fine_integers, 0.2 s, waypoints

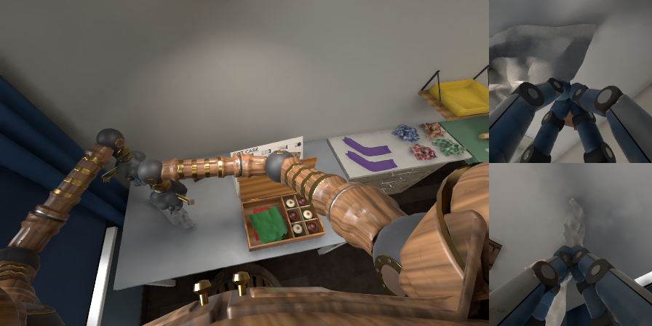R 476 215 274, 0 0 -100, -15 99 0, 0, tips 0 -8 183, 10 1 184, 0 11 180, -12 -2 177. L 634 363 278, 0 0 -100, 11 99 0, 1, tips 0 9 181, 11 1 180, -1 -11 181, -9 -1 183. Base. Camera 108 -9 1076, 55 -11 -83, -19 -98 0
47583,21462,27393,-2424,31308,30,0,0,-798,18277,961,137,18355,-13,1072,18014,-1240,-231,17661,63443,36318,27817,1735,31336,3,64,0,898,18065,1123,90,18002,-64,-1126,18072,-917,-68,18303,0,0,0

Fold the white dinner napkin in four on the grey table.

47965,19394,28156,-3663,31203,-37,0,0,1492,17030,-2029,30,16627,-3,-1354,16418,438,50,16629,62346,36302,28539,36,31382,56,0,0,-915,17000,-1375,24,16419,13,1368,16521,1965,45,16568,-4,7,5
